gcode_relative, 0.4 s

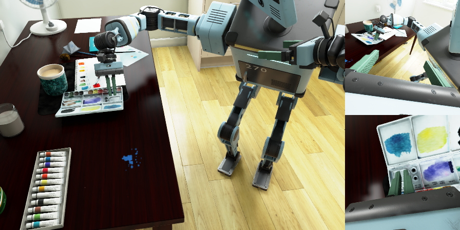R 542 -520 783, 47 39 -80, 63 -77 0, 7. L 469 49 1081, -33 -88 -33, -93 37 -6, 110. Camera 1241 142 1452, -67 -37 -65, -48 88 0

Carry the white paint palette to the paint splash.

T1 G91 G1 X21.9 Y-60.1 Z5.8 A0.0 B0.0 C0.0 S70.1
